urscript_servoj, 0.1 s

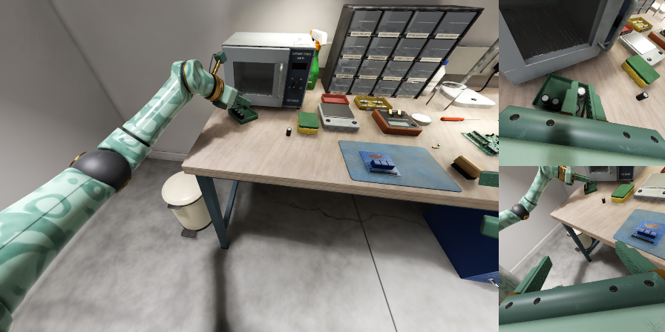R joints 14 59 51 143 -95 95 -27, 412 -270 165, 51 71 -48, 76 -64 -14, 110. L joints 88 21 -41 67 -135 69 -32, 813 110 71, 62 -56 -55, -66 -75 2, 15. Torso joints 113. Camera 260 12 340, 68 10 -73, 15 -99 0
servoj([0.2493, 1.0221, 0.8866, 2.4963, -1.6509, 1.6495, -0.4692]) # right
rq_move(0) # right
servoj([1.5349, 0.3631, -0.7228, 1.1748, -2.3477, 1.1993, -0.5584]) # left
rq_move(220) # left
set_torso([0.113])

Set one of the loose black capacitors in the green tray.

servoj([0.2489, 1.0219, 0.8854, 2.4953, -1.6512, 1.6489, -0.4702]) # right
servoj([1.5359, 0.3484, -0.7232, 1.1437, -2.3425, 1.1848, -0.5727]) # left
rq_move(228) # left
